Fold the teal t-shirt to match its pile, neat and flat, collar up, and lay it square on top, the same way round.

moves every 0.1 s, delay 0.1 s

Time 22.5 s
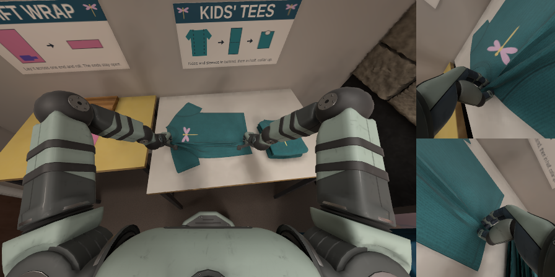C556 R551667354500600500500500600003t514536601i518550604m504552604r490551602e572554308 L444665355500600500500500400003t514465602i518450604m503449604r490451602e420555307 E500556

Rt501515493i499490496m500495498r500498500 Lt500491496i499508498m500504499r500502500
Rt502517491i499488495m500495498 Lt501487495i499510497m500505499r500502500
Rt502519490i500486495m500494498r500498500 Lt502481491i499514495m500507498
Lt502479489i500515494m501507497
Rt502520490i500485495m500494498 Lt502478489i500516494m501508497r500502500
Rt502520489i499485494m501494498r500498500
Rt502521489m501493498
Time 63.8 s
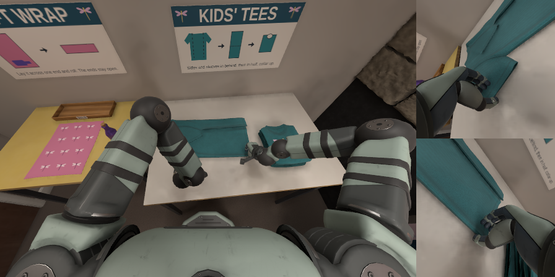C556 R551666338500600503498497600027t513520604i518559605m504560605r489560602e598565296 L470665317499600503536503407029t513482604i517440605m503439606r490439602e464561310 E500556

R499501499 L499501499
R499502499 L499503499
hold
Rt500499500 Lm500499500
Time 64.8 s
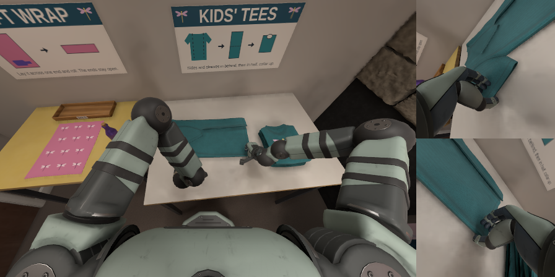C556 R551666338500600504498496600026t512520604i517558605m504559605r489559602e598566297 L470665318499600504536504407028t513481604i518440606m504440605r490440602e465562310 E500556

R500502500t502520494i500489497m500494498r500497500 Lt501480495i500510497m500505499
R498501501t502520492i500489497m500493498r500498500 L498503502t502476491i499513496m500507498r500502500
R498500500t501512495r500498500 Lt501485494r500503500
Rt500504499i500496499m500497500r500497500 Lt501495499i500505499m500503500r500504500
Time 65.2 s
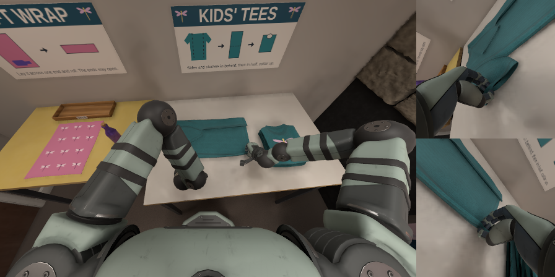C556 R551667338500600508498492600002t514537600i518549603m504554603r490553602e598567296 L469666318497600507536507407003t514463600i517450603m504446603r490445602e467563309 E500556

Rt500500501i500497500m500499501r500497500 Lt500501501i500503500m500501501
Rt499497502i500499500m500500501r500497500 Lt500504502i500502500r500503500
Rr500497500 L499501499500500500500i500502501r500503500
R499500500t499496502i500499501 Lt500505503i500500501m500500501
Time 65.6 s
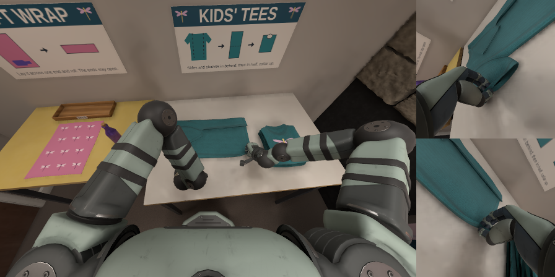C556 R551667338499600508498492600002t514536601i518549604m504551604r490550602e598567296 L469666318497600507536508407002t514464601i517451603m504448604r490450602e467564309 E500556

Rt500501500i499498500m500499500 L499501499t500500501i500502500m500501501
R499500500t500504499i499497499m500498500 Lt500496499i500503499m500502500r500501500
Rt500504499i500497499r500498500 L499502499t500496499r500502500
R499501500t500501500i500499500 Lt500500501i500501500
Lt500502501i500499501m500499501
Rt501505498i500496499m500498500 Lt500498499i500502500m500501500
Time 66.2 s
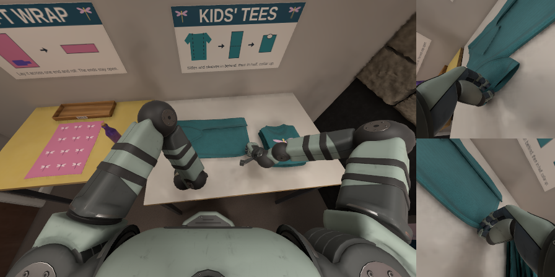C556 R551667339500600508498492600001t513535602i517548604m504550604r489547602e598567296 L469666319497600508536508407002t513466602i517452604m504450604r490453602e467564309 E500556

R500501500t501508497i500495499 L499502499t500494498i500504499m500502500r500501500
Rt502515493i500491496m500496498r500499500 L498502500t501487495i500508498m500504499
R500501500t502518491i499489495m500495498 Lt502483492i500510496m500505498
R499501500t502517492i499489496r500499500 Li499510496m500505498r500501500
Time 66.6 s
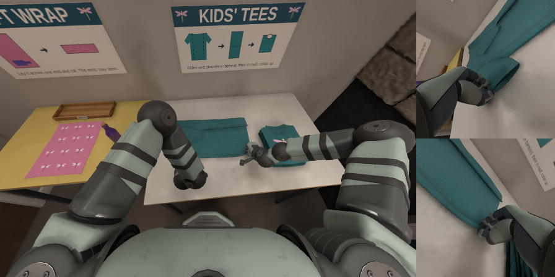C556 R551667339499600508498492600000t513536602i518547604m504548603r490546602e598567296 L469665319497600508536508407000t513465602i518453604m504451604r490454602e467563310 E500556

Ri499490496 Lt502485493m500504499r500502500
Rt502515493m500497499 Lt502487495i499509497m500503500
R500501500t503519491i500488495m500496499r500499500 Lt502484493i500511496m500503499
Rt503521489i500486494m500495498 L499502500t503478489i499515494m501505498
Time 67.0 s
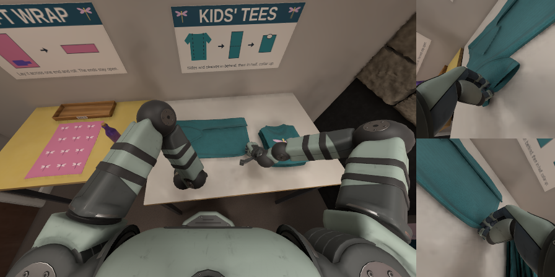C556 R551667339499600508498492600000t513536602i516547604m503546603r490545602e598567297 L469665319497600508536508407000t513465602i517453604m503453604r490456602e466563310 E500556

R500501501 Lt503477487m501506497r500501500
Rt503522489i500485494m501495498r500498500 Li500516493
Rt504522488 Lt506476487
hold
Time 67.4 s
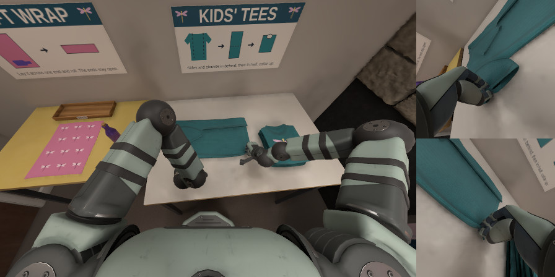C556 R551666340499600508498492600000t513538602i517547604m503546603r489544602e598567297 L469665319497600508536508407000t511464602i514453604m504454604r490456602e466563310 E500556

Ri500484493m500494498
Lm500506497
hold
Rt505522488r500499500
Lr500501500
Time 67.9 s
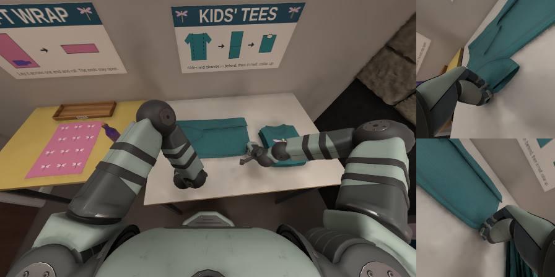C556 R551666340499600508498492600000t512538602i514547605m503546604r489543602e598567297 L469665319497600508536508407000t511464602i514453604m503454604r490457603e466563310 E500556

Rm501494497
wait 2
R499500499 L499499499
R499499500 L499496500
R500497500 L499493501
R500495500e502500499 L499490501500501500500
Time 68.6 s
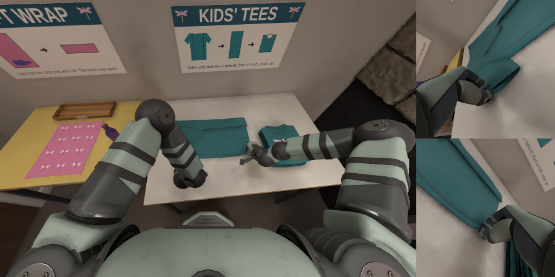C556 R551666339500600508498492600000t512538602i514547605m504546604r489542602e598566296 L469664319497600507536508407000t511464602i514453604m503454604r490457603e466562309 E500556

R499494500e502499498 L499488501
R499494501 L499487502500501500500
R499493501 L499487504500501499500
R499492502499500500500 L499487505499502499500
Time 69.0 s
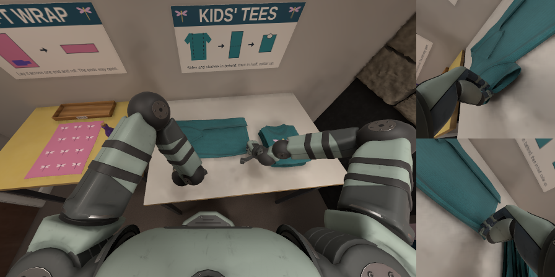C556 R551664340500600507498493600000t512538602i514547605m504546604r489542602e598565295 L469659321497600507534508406000t511464602i514453604m503454604r490457603e464557309 E500556

R499492503 L499486507499503500500
R499493504499500499500 L499485509499504500500
R499492504499500499500 L499485512499504499500
R498492505499500500500 L498485514499504499500
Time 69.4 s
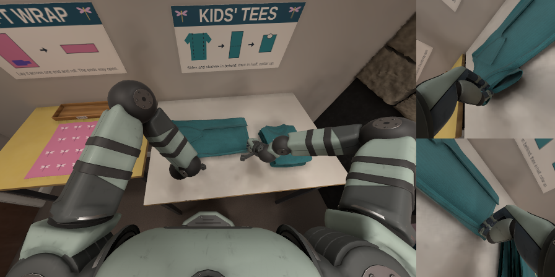C556 R551661342500600506498494600000t512538602i514547605m504546604r489542602e598563295 L469653324498600506530506405000t511464602i514453604m503454604r490457603e458550308 E500556

R498492507498500500500 L498486516499504499500
R499492508 L499486518498505499500
R499492508499500500500 L499487520498506500500
R499493508498500500500 L499488522498507500500
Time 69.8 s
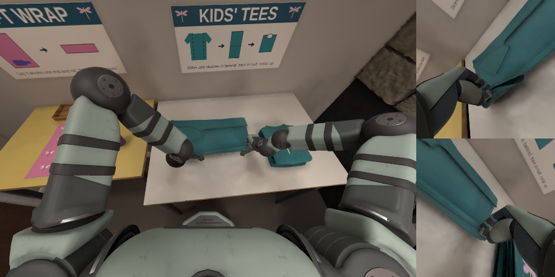C556 R551658345500600504498496600000t512538602i514547605m504546604r489542602e597560296 L469647332499600503523503403000t511464602i514453604m503454604r490457603e447543307 E500556

R499493510498500500500 L498489524498507499500
R499493510498500500500 L498490526498508499500e472497496
R498494511498500500500 L498492527498508499500e477501498
R498496511498500500500 L499494527498508500500e483503499
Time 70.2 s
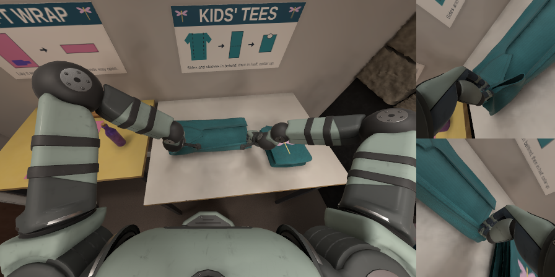C556 R551655349500600500498500600000t512538602i514547605m504546604r489542602e595558297 L468643343500600500513500401000t511464602i514453604m503454604r490457603e436539305 E500556

R499498510498500500500 L499497526498508500500
R500499510497500500500 L499500526498508500500
R499499511 L498501526498508500500
R499499510498500499500 L498501526498507500500
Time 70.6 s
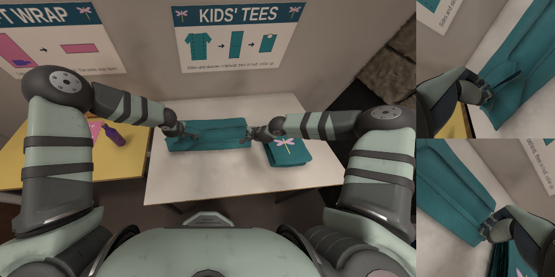C556 R551655354500600497498503600000t512538602i514547605m504546604r489542602e593558299 L468642355500600497501497400000t511464602i514453604m503454604r490457603e431541305 E500556

R499499509498500499500 L499502525498507500500
R499499509498500500500 L499503523498507500500t505476487
R499500508498500500500 L500505520498507499500
R499501508 L500506519499506499500
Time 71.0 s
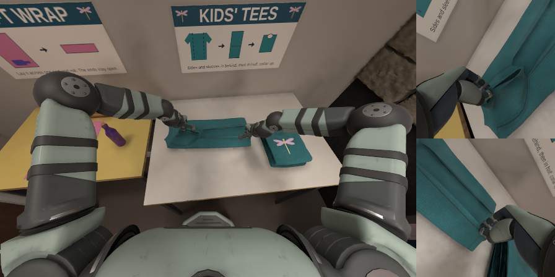C556 R551655358500600493498507600000t512538602i514547605m504546604r489542602e590558300 L467644366499600493491493401000t511464602i514453604m503454604r490457603e431544306 E500556

R499502507499500500500 L499508517499505500500
R499503506 L499510515499504501500
R500504505499500500500 L499511513499504500500
R500504503498499500500 L500511511500504500500
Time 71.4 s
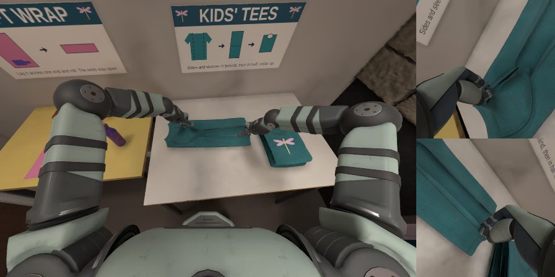C556 R551656362500600492498508600000t512538602i514547605m504546604r489542602e587559302 L467648373498600491483491402000t511464602i514453604m503454604r490457603e433550308 E500556

R500504502 L499511508500503500500
R499504502 L499511505
R500504501 L500510504500501500500
R500503500 L500510503500501500500
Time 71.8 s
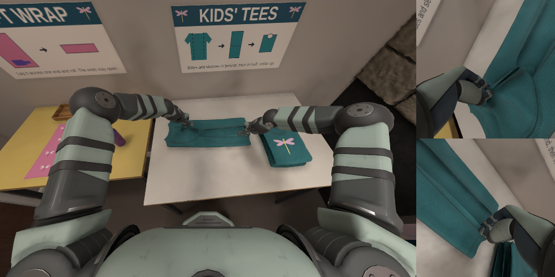C556 R550658363500600490497510599000t512538602i514547605m504546604r489542602e586560303 L467653377498600491480490403000t511464602i514453604m503454604r490457603e434555310 E500556

R500503500500501500500 L500510502500501500500
R499503501 L499509501
R499503500500500500500 L499508500500501500500
R499502499 L500506500
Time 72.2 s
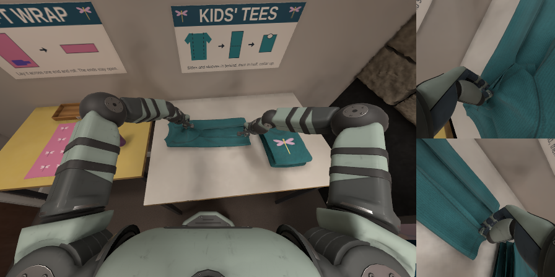C556 R550660364500599490498510599000t512538602i514547605m504546604r489542602e585561304 L467657378498600490479490403000t511464602i514453604m503454604r490457603e436560311 E500556

R500501499 L500503499
R500500499
hold
hold
hold
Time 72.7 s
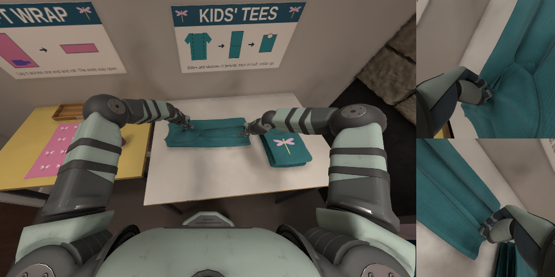C556 R551661364500599490498510599000t512538602i514547605m504546604r489542602e585562304 L467659378498600490478490403000t511464602i514453604m503454604r490457603e436561311 E500556

R499500501 L500500501
R500500504 L500501503
R500501506 L500502505
R500501507e495508504 L500502506
R500501507e496508503 L500502506
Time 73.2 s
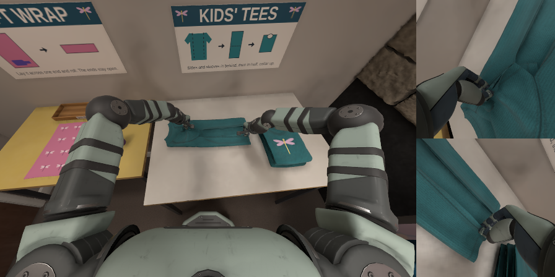C556 R551661366500599490498510599000t512538602i514547605m504546604r489542602e584563305 L467659380498600490478490403000t511464602i514453604m503454604r490457603e437563312 E500556

R500501507 L500502506
R499501506 L501502505500500500500
R500500505 L501501504
hold
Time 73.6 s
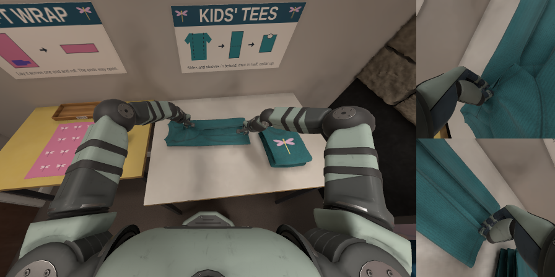C556 R551662369500599490498510599000t512538602i514547605m504546604r489542602e582565306 L467661383498599490478490403000t511464602i514453604m503454604r490457603e439566312 E500556

hold
L499499498
hold
hold
hold
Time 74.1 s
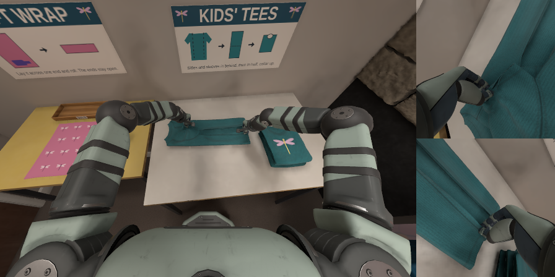C556 R551662370500599490498510599000t512538602i514547605m504546604r489542602e582565306 L467661383498599490478490403000t511464602i514453604m503454604r490457603e440566312 E500556

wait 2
R499499501 L500499501
R499499503t504517492i502485494m500495498r500501500 L500499503t504481490i503514494m501505498r500499500
R499499504t502504499i503493498m500499500r500505500 L501500504t502493498i503506498m500501500r500495500
R500499504t501493502i503500500m500503501r500506500 L501500504t501505501i502499500m500497501r500494500
R500499503t501488502i503504500m500506501r500506499 L501499503t500510502i500494501m500494501r500491500
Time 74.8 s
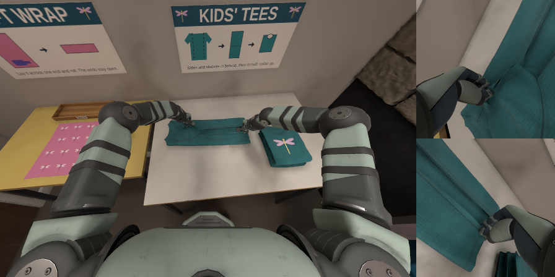C556 R551662371500599490498510599000t512538602i514548605m503546604r489544602e581566306 L468661385498599490478490403000t513464602i518453605m504453604r490456602e441568312 E500556

R499499503t500491502i502502500m500503501r500504500 L501499503t500508502i500496501m500496501r500496500
R499499504t500491501i501505500m500504500r500505500 L500499504t500508501i500495500m500495500r500495500
R499499504t500497500i500502500m500502500 L500499503t500502500i500499500m500499500r500498500
R499499503t500495500i500505500m500505500r500506500 L500499503t500504500i500496500m500496500r500495500
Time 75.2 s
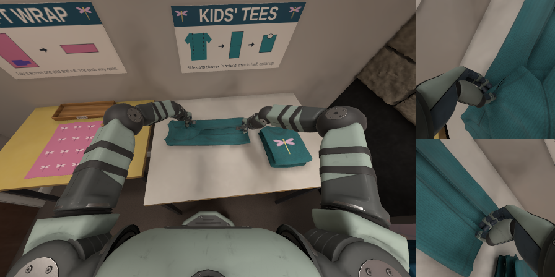C556 R551662373500599490498510599011t513527604i518551605m503551605r489550602e579566307 L468661387498599490478490403012t513473604i518448605m503448605r490449602e442570313 E500556

R500499504500500500500t500499500i500502500m500502500r500503500 L501499504t500501500i500498500m500499500r500498500
R500499504t500496500i500505500m500504500r500505500 L501499504t500505500i500495500m500496500r500495500
R500499504t500498500i500502500m500502500r500502500 L501499503t500502500i500499500m500499500r500499500
R499499503t500495500i500505500m500505500r500505500 L500499503t500504500i500496500m500496500r500496500
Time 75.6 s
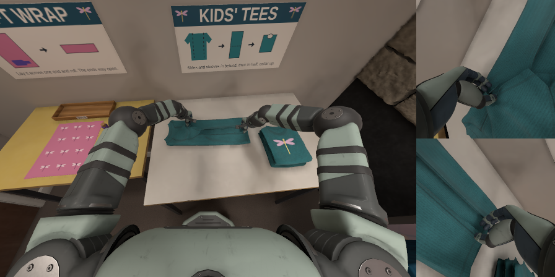C556 R551662375500599490498510599018t513524604i518555605m503555605r489555602e578567307 L469661389498599490478490403018t513476604i518445605m503445605r490445602e444572313 E500556

R499499503t500498500i500501500m500502500r500501500 L500499503t500501500i500499500m500498500r500499500
R499499504t500495500i500504500m500504500r500504500 L500499503t500505500i500495500m500495500r500495500
R499498503t500495500i500505500m500505500r500505500 L500498503t500506500i500494500m500494500r500495500
R500493502503500500500 L500493502503500499500i500495500
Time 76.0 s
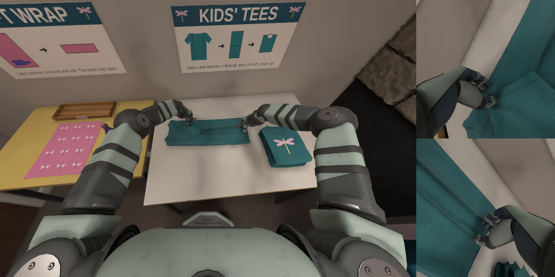C556 R550662377500599490498510599026t512520604i518558605m503559605r489559602e576568308 L469661391498599490478490403025t513479604i518442605m503442605r490441602e446574312 E500556

R500487501505500500500 L499487500505500499500
R500482499504500500500 L499481498504500499500
R499479498 L499480497
R499480498 L499480498
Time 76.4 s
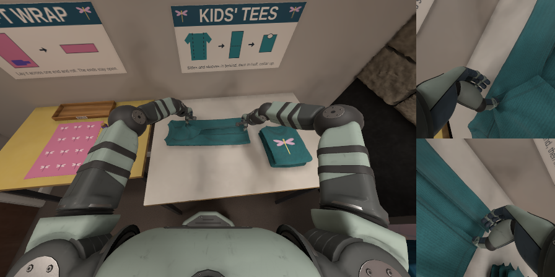C556 R551658379500600494498506600035t512516604i518563605m503563605r489564602e578565307 L469656392499600495478495403035t512484604i518437605m503437605r490437602e444570312 E500556

R500482499 L499483499
R500489499 L499489499
hold
hold
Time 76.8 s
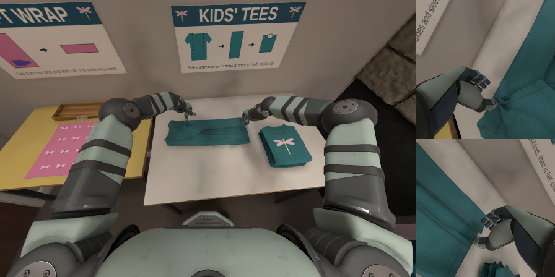C556 R550651379500600495498505600035t512516604i518563605m503563605r489564602e579560306 L469650393499600495478495403035t512484604i518437605m503437605r490437602e443564312 E500556

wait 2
L500499498
L500499497
R500499499
hold
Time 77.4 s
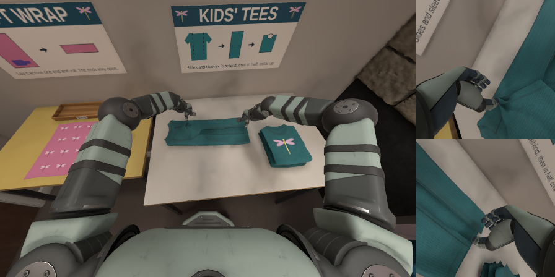C556 R550651379500600494498506600035t512516604i518563605m503563605r489564602e579560306 L469650392499600495478495403035t512484604i518437605m503437605r490437602e443564312 E500556

hold
R498499499500502500500i500499500m500499500r500499500 L497499497500503500500t500499500
R497499498500505500500t500501500r500498500 L494499495500505500500t500498500i500502500m500502500r500501500
R496499498500507500500t500503500 L491499493500507501500t500497500m500501500
R495499498500508500500t501508499i500497500m500498500r500497500 L490499493499509501500t501492499i500504500m500502500r500503500
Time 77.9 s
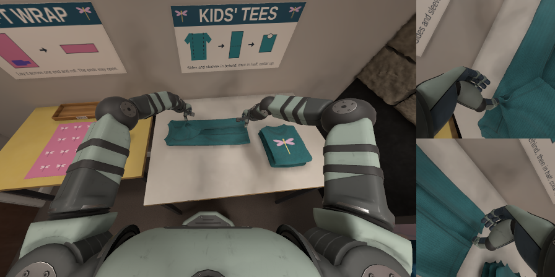C556 R550651379500600494501506600034t512516604i518563605m503563605r489563602e578560306 L468650392499600495474495404034t512484604i518437605m503437605r490437602e441563312 E500556

R495500498500509500500t500502500m500497500r500498500 L490499493499510501500t500498500i500502500m500502500
R495500498500509500500t500504500i500497500m500498500r500497500 L490499492499511500500t500496500i500503500r500503500
R494500498500510500500t501511498i500493499m500496499 L489500491499513500500t500501501i500501500
R494500498500511500500t500500501i500498500m500498500r500497500 L488500491499513501500t500499500i500503500m500504500r500503500
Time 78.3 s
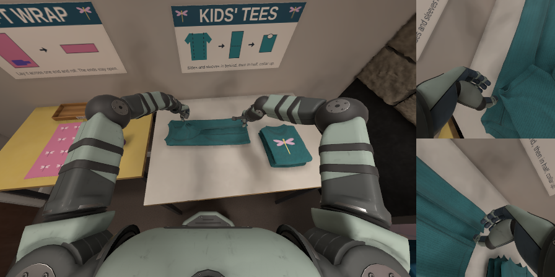C556 R548651378499600494514506599027t513520604i518560605m503560605r489560602e575561308 L464650389497600494460493409026t513479604i518441605m503439605r490440602e436561311 E500556

R494501498500512500500t500499500m500499500 L488500491499514501500t500497500m500502500
R494501498500513500500t500503499i500497500m500498500r500497500 L489500491499514501500t501490497i500506498m500503499r500504500
R495500498500513500500t500501500i500498500m500498500 L489501491498515501500t500498500i500502500m500502500
R495501498500513500500i500499500m500500501r500496500 L489501490498515501500t499499500i500503500m500504500r500503500
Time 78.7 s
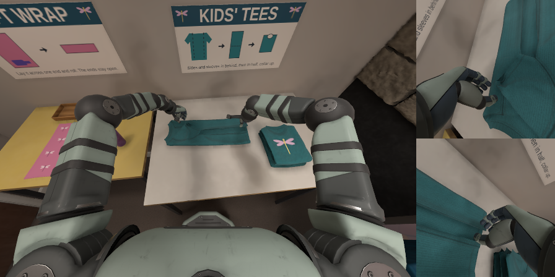C556 R546652378498600495531506595020t513524604i518556605m503558605r489557602e570562310 L459650386494600494442491419019t513475604i518444605m503442605r490443602e432561311 E500556

R494502498499513501500t500509498i500495499m500497500e484513505 L490501490499515501500t499501501r500502500
R495502498499513501500t499500500i500498500m500498500e484512504 L490500491499516501500i500501500m500501500r500503500
R496502498500514500500t500501501i500497501m500495500r500497500 L490501491499516501500t501489497i500506498m500502499r500503500
R495502498500514500500t500499502i500498501m500495500r500496500 L492501491498516501500t500499500i500502500m500502500r500503500
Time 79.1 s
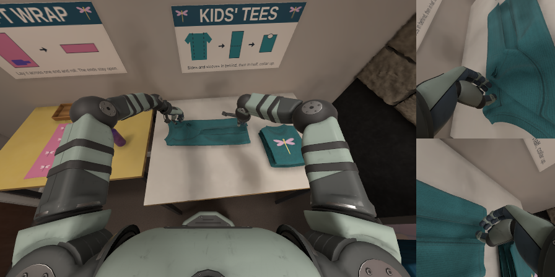C556 R544653378496600494547507588013t513529603i518553605m503556605r489553602e564565311 L455651383491599493427489432015t513474604i518447605m503446605r490446602e429562310 E500556

R496502498500513500500i500496500m500495500 L492502492498516501500t500498501i500502501m500504501r500503500
R497502498500513500500t500504499i500496499m500498499r500497500 L493502492499516501500i500501502r500503500
R497502498500513500500t501513495i499491497m500496498r500498500 L494502492499515501500t500498501i500503500m500505500
R497503498499512500500t500502500i500499500m500497500 L495501492499513501500t500494498i500504499m500503499
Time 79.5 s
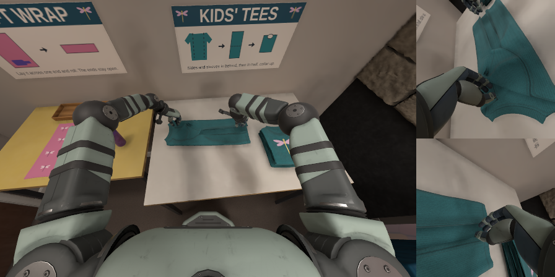C556 R542654378495600495566507575008t513529605i518549605m503550605r489549602e556569312 L451652379487599494412486455009t513471604i518450606m503449606r490450603e428565310 E500556

R498504499500510500500t500504499i500499500m500499500 L495504492499511501500t501488496i499508497m500504498
R498505498500507500500t501509496i500495498m500498499 L496506493500510501500t500499500i500501500m500501500
R499506498500506500500t500497501i500501501m500500501 L497507494500509501500t500498500i500501500m500501500
R499507498500506500500t500499500i500500501m500500501 L498507494500508501500
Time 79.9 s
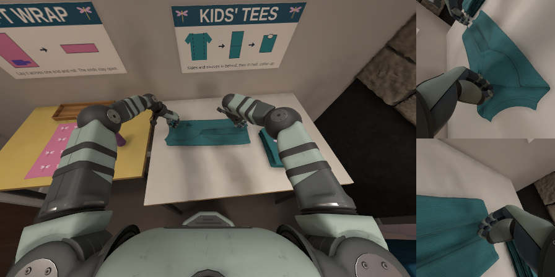C556 R540656378495600495576507564000t513536602i517545604m503548604r489548602e549573312 L448654377485599495406484471000t513464603i517455604m503453604r490452602e428569311 E500556

R499507498500506500500t500497501i500501500 L498508494500507501500t500504501i500499500
R499506498500505500500t500497501i500501500 L498508495500507500500t500504501
R500505497500504500500t500497502 L499507496500506500500m500500501
R500504497500503500500 L499505496500504500500i500499501
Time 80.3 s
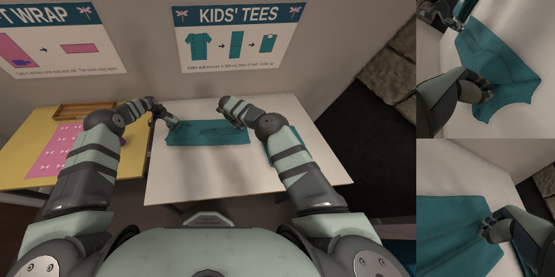C556 R539659378494600496582507557001t513534603i517546605m503548605r489548602e542578312 L447658375483599497403483482001t513467604i518454605m503453605r490452602e429574311 E500556

R501502498501502500500
L500500497500501500500
L501499497
hold
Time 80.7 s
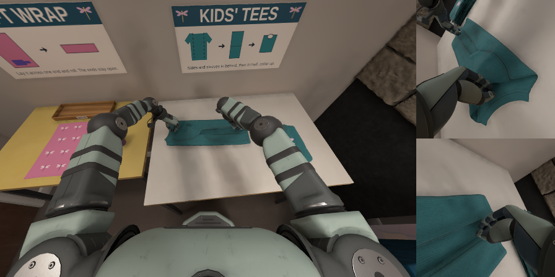C556 R539661378494600496583507555003t513531605i517547605m503548605r489548602e540580311 L446660375483599498402483486003t513468604i518452606m503453606r490452602e429576311 E500556

hold
hold
R502499496 L502498498
R503499496
L502498497
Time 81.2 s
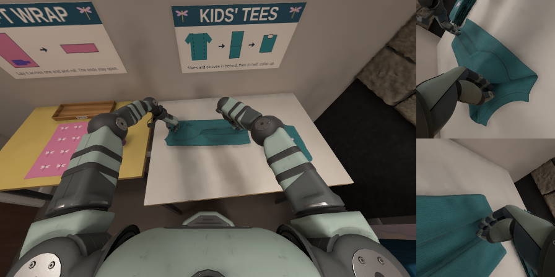C556 R540661377494600496583507555003t513532605i517547605m503548605r489548602e541579311 L447660375483599498402483486003t513468604i518453606m503453606r490452602e429576311 E500556

hold
hold
R501499497
L501500498
R501501497 L501502498
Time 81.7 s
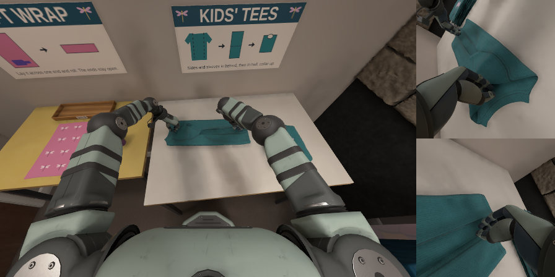C556 R540661377494600496583507555003t513532605i517547605m503548605r489548602e542579311 L447659375483599498402483486003t513468604i518453606m503453606r490452602e429576311 E500556

R501504498 L501504498
R501507498 L501506498
R501508497 L501507498
R501508497 L501507497
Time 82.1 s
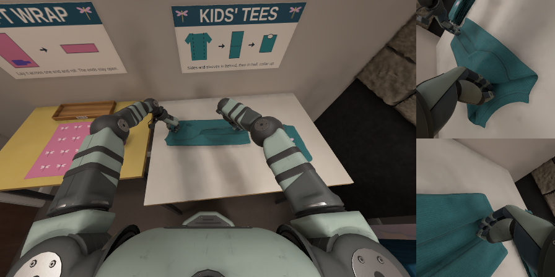C556 R540662378494600497583507555003t513532605i517547605m503548605r489548602e541581311 L447662375483599498402483486003t513468604i518453606m503453606r490452602e429578311 E500556

R501507497 L501506498
R501505497 L501505498
R502504497 L501504497
Li500499500
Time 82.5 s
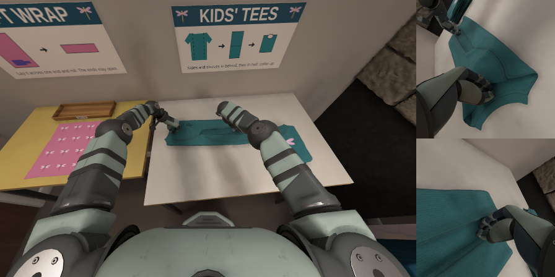C556 R540666377494600496583507555003t513532605i517547605m503548605r489548602e539584311 L447665375484599498402483486002t513468604i518454605m503453606r490452602e430582310 E500556

L500502497
Li500497500
Rm500501501 Lm500499500
Li500497501
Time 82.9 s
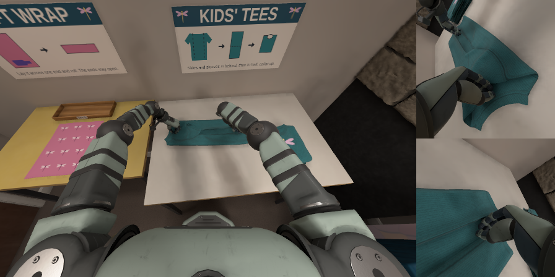C556 R540666378494600497583507555003t513531605i517546605m503547605r490548602e539584311 L447665375484599498402484486002t513468604i517454604m503453605r490452602e430583311 E500556

R501501498i500502501 L500501496500499501500i501497502
R501501500499498500500 L501501492500498501500
R501501501499496500500t499500499 L501502489499497501500i501496501m500498500
R501501502500495500500i501502501 L501502486499496501500i500495501m500499500
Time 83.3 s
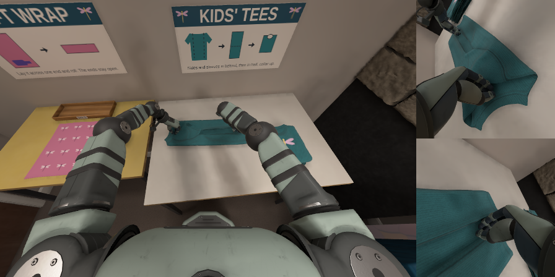C556 R540666378495600496582507556003t513531605i517547605m503547605r490548602e538585311 L447665374483599498403483484002t513468604i518455605m503453605r490452602e430580311 E500556

R501501503500495500500m500502501 L502502485500495501500
R502501503500494500500 L502501485500494501500i500495502
R501501503500494501500t500500501i500503501 L502501484499494501500
R501501503500494501500 L503502483499494501500i501495502e495487499
